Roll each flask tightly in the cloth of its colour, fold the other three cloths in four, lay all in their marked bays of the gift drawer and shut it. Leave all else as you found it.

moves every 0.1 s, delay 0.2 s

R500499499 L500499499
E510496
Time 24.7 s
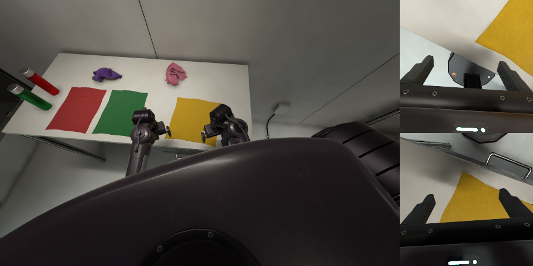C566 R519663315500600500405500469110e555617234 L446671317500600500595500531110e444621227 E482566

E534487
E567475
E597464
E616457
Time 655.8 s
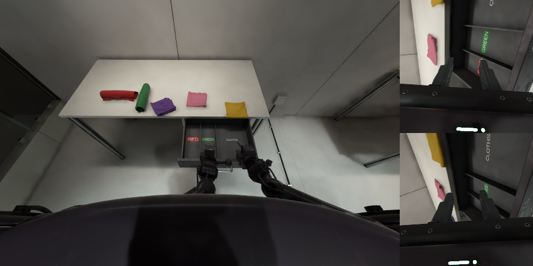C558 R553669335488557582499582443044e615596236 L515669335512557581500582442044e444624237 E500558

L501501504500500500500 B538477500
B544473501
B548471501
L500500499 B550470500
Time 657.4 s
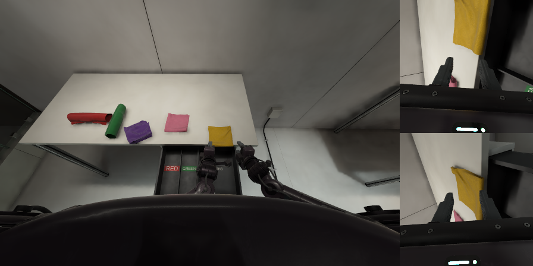C558 R552669334488557582499582443044e614596235 L515669334512557581500582443044e443623236 E500558

hold
hold
hold
hold
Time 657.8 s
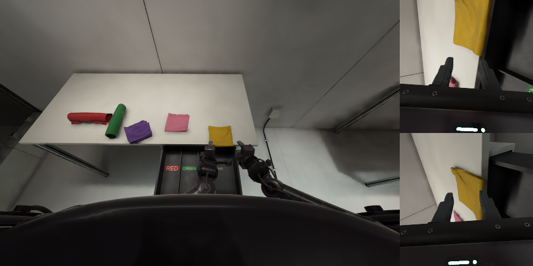C558 R552670334488557581499582443044e614596234 L515670334512557581500582443044e443623235 E500558

hold
R499499502500500500508 L499499502500500500509
R498499506 L500500506
R497500511 L501500511
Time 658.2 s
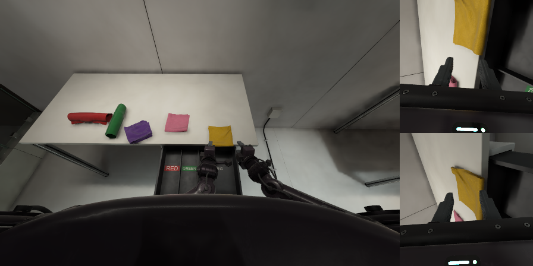C558 R553669335488557581499582443044e614596235 L515669335512557581500582443044e444623236 E500558

R496500515 L501500515
R494500520 L502500520
R493501524501500500500 L502502524501500499500
R493504526 L502503527
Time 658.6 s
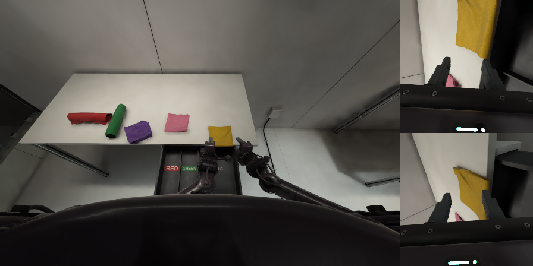C558 R551670342488557582499582443052e611599238 L516670342512557581500582443053e446623240 E500558

R493506526501500499500 L503505526501501500500
R494509523 L503509523
R494513519501499500500 L503513519502500500500
R495515512 L502515512
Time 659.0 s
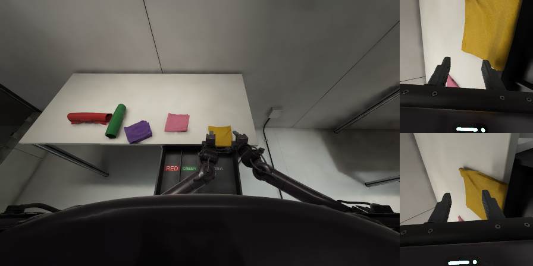C558 R548673353489556582500583444052e605605243 L517673353513556582499583444053e450622248 E500558

R497514506501500500500 L501514506
R498510502 L500510502
R499506500501500500500 L500506500501500500500
L499502500
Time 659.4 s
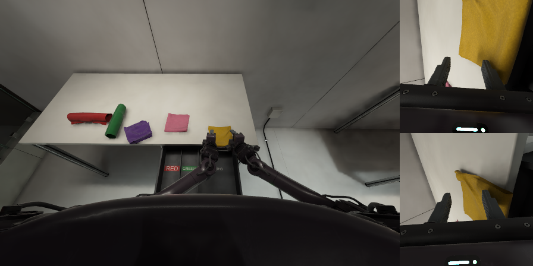C558 R547679357488555583500584445052e600608246 L518679357512555583500584445053e454621251 E500558

hold
R499499500 L499500499
hold
hold
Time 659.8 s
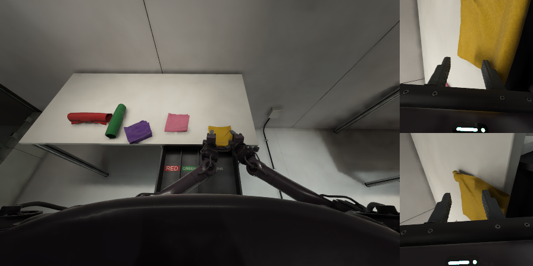C558 R547680358488554583500584445052e599609247 L518680358512554583500584446053e455621252 E500558

hold
hold
R499499498
hold
R499499499
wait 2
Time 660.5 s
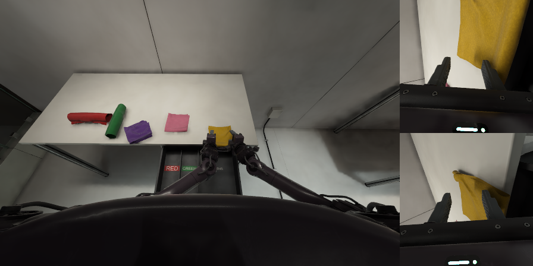C558 R547680358488554583500584445052e599609246 L519680358512554583500584446053e455621252 E500558

R499500499
R499501499 L499500499
R499502499
R499503499
R499504499
R499505499 L499501500
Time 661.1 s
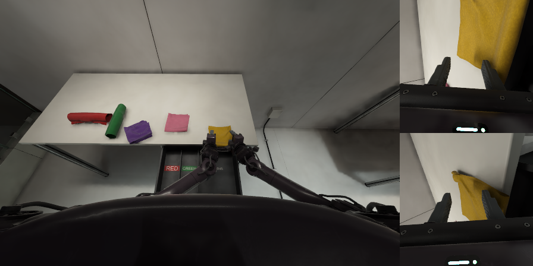C558 R547681358488554583500584446052e599609247 L519680358512554583500584446053e455621252 E500558

R499506498 L499501499
R499505496 L499500497
R499505494 L499501495
R499505493 L499501494
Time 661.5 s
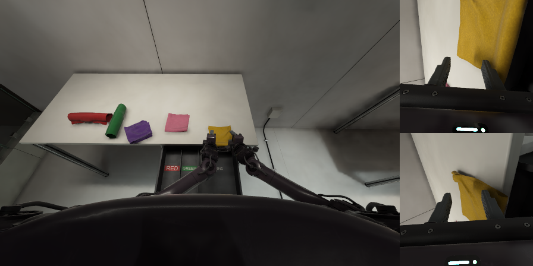C558 R547681358488553584500584446051e599609247 L519680358512554583500584446052e455621252 E500558

R499505492
L499500497
hold
R499505496
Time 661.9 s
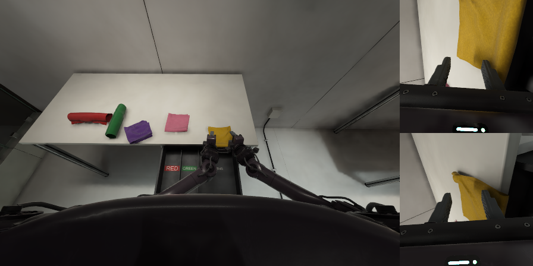C558 R547681357488553584500585447051e599609246 L519680356512554583500584446052e455621251 E500558

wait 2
R499503496 L499499499
R499500495 L499496499
R500494494 L499492498500500499500
R500489493 L499488495501500499500
R499488488 L499488489
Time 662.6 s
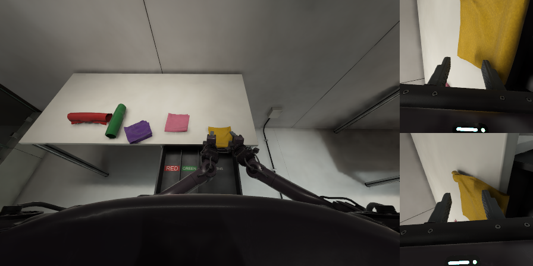C558 R547680355488554583500584446052e600608245 L518679356512554583500584446053e454622250 E500558

R499490482501500499500 L499490484501500500500
R499493478 L499493479
R499497476 L499498476
R499503477 L499503477
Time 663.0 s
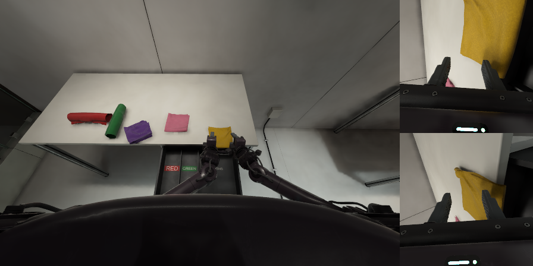C558 R547676348488554584500584446052e604606241 L519675349513553584500585447053e451623245 E500558

R499507480 L500507479
R499513484 L499513484
R499519488 L499519489
R499522495 L500522495
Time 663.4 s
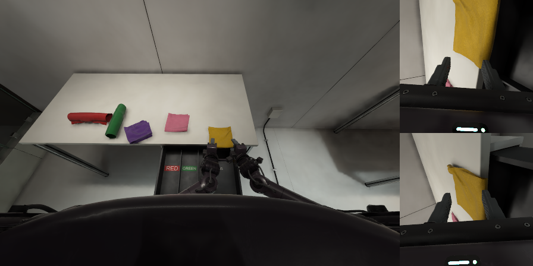C558 R547680340488554584500584446052e605605237 L518678341513553584500585447053e449623241 E500558

R499522501 L500522500
R500518507 L499518507
R499513512 L499513512
R499507514 L499507515
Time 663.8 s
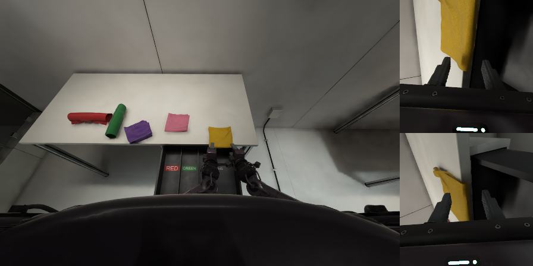C558 R547689340488553584501584446052e600609238 L519688341513553584500585447053e453623242 E500558

R499502513 L498502513
R499499509 L499499509
R500499505 L499499504
L499499501
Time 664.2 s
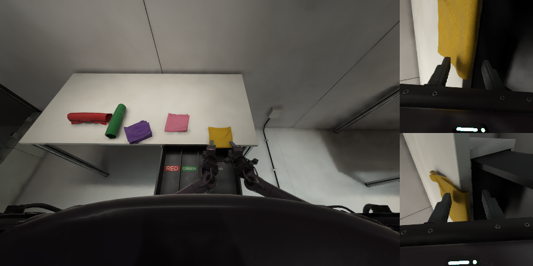C558 R547691346488554584500584446052e597611241 L519690347513553584500585447053e455622246 E500558

hold
R499499499
hold
R499499499500500500493 L499499500500500500493
R499498499 L499499499
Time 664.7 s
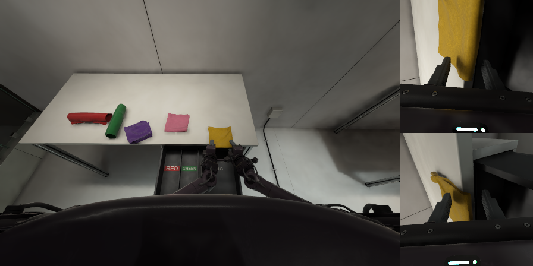C558 R547691347488554584500584446052e597611241 L519690347513553584500585447053e455622247 E500558

R499497498 L499498498
R499497497 L499498496
R499496497501500500493 L499498496500500500493
R499496497 L498498496
